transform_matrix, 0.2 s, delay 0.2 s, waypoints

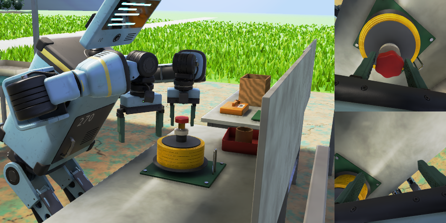R 447 -255 1006, 0 0 -100, -57 -82 0, 110. L 468 24 978, 0 0 -100, 92 40 0, 58. Base. Camera 945 -1221 1361, -38 89 -25, 92 40 3
right matrix: 0.821 -0.570 -0.002 0.447 -0.570 -0.821 -0.004 -0.255 0.001 0.005 -1.000 1.006; gripper: 0.110
left matrix: -0.396 0.918 0.000 0.468 0.918 0.396 -0.002 0.024 -0.001 0.000 -1.000 0.978; gripper: 0.058
base: 0.000 0.000 0.000

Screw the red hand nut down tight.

right matrix: 0.821 -0.571 -0.009 0.448 -0.571 -0.821 0.001 -0.254 -0.008 0.004 -1.000 1.007
left matrix: -0.810 0.587 0.001 0.468 0.587 0.810 -0.001 0.023 -0.002 -0.001 -1.000 0.977
base: -0.001 0.000 0.001
